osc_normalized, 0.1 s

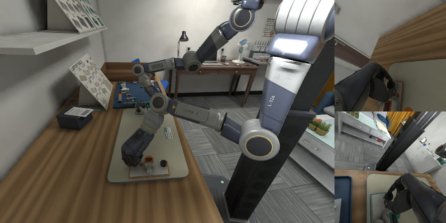R 452 -204 848, -1 0 -100, -91 40 1, 9, tips 15 30 124, 15 64 125, 7 45 63, -10 43 56, -22 42 51. L 473 219 849, 0 0 -100, -66 -75 0, 9, tips 15 -31 124, 15 -64 125, 7 -45 63, -10 -42 56, -22 -42 51. Base. Camera 339 600 1298, 5 -86 -51, -99 -9 5

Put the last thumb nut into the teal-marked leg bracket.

[0.001, -0.002, -0.006, 0.000, 0.000, 0.000, 1.00, 0.000, 0.000, 0.000, 0.000, 0.000, 0.000, 0.000, 0.000, 0.000, 0.000, 0.000, 0.000, 0.000, 0.000, 0.000, 0.004, -0.004, -0.009, 0.008, -0.011, 0.000, 1.00, 0.000, 0.000, 0.000, 0.000, 0.000, 0.000, 0.000, 0.000, 0.000, 0.000, 0.000, 0.000, 0.000, 0.000, 0.000, 0.000, 0.000, 0.000]
